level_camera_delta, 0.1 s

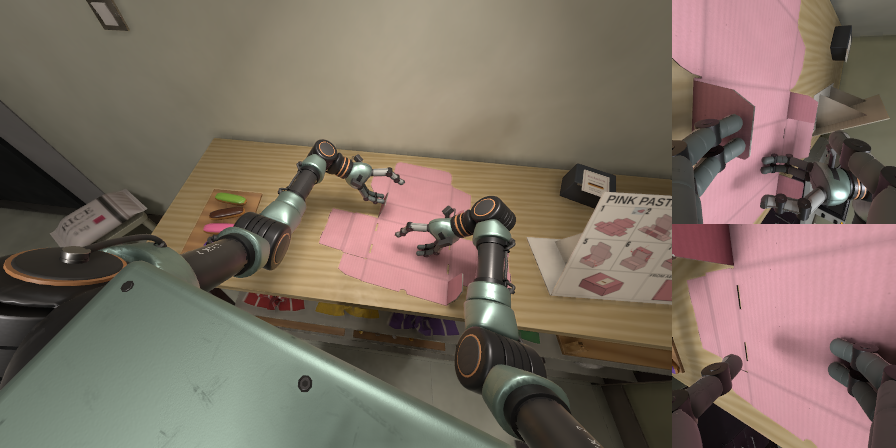R 223 651 385, -57 80 18, 77 60 -22, 77, tips 0 -46 145, 12 48 146, -12 48 146. L 164 587 531, 87 48 -10, 48 -88 -6, 76, tips 0 49 146, 12 -44 146, -12 -43 146. Base. Camera 697, 0 82 57, 100 0 0

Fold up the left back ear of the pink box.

R499515498499500503517t500500500i500515500m500518499 L533526493499500496501t500500500i500495500m500502501
